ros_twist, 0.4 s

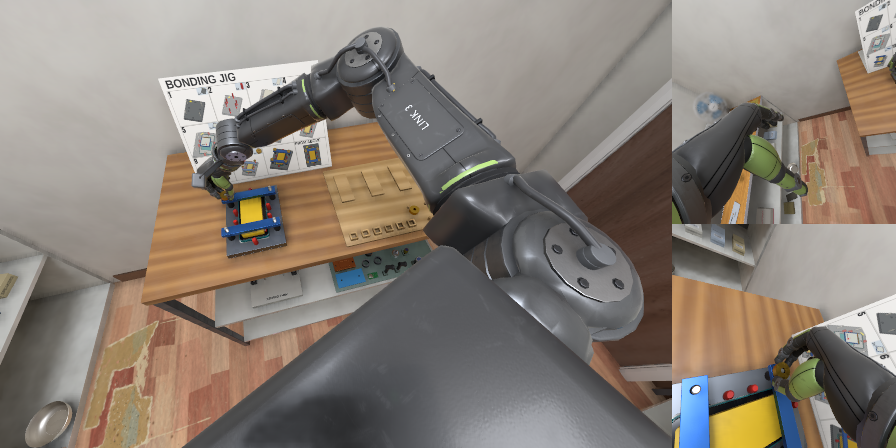R 608 -56 72, 0 0 -100, 87 50 -1, 19, tips 15 30 124, 25 62 125, 6 65 126, -10 40 62, -21 40 55. L 402 371 477, 0 0 -100, -100 0 0, 96, tips 15 12 123, 21 -106 124, 4 -106 125, -13 -107 122, -28 -104 102. Base. Head -37 56. Camera 80 -40 580, 44 -33 -83, -60 -80 0

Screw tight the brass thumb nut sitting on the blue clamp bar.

right_twist: {linear: {x: 0.001, y: 0.000, z: 0.000}, angular: {x: 0.00, y: -0.03, z: -0.95}}
right_gripper: {position: 0.003}
right_thumb: {thumb_x: 0.004, thumb_y: 0.018, thumb_z: -0.011}
right_index: {index_x: -0.001, index_y: -0.006, index_z: -0.002}
right_middle: {middle_x: 0.000, middle_y: -0.010, middle_z: -0.006}
right_ring: {ring_x: 0.000, ring_y: 0.000, ring_z: -0.004}
right_little: {little_x: -0.001, little_y: 0.000, little_z: -0.006}
left_twist: {linear: {x: 0.000, y: 0.001, z: 0.000}, angular: {x: 0.00, y: 0.00, z: 0.00}}
left_gripper: {position: 0.096}
left_thumb: {thumb_x: 0.000, thumb_y: 0.000, thumb_z: 0.000}
left_index: {index_x: 0.000, index_y: 0.000, index_z: 0.000}
left_middle: {middle_x: 0.000, middle_y: 0.000, middle_z: 0.000}
left_ring: {ring_x: 0.000, ring_y: 0.000, ring_z: 0.000}
left_little: {little_x: 0.000, little_y: 0.000, little_z: 0.000}
cmd_vel: {linear: {x: 0.000, y: 0.000}, angular: {z: 0.000}}
head: {pan: 0.00, tilt: 0.00}
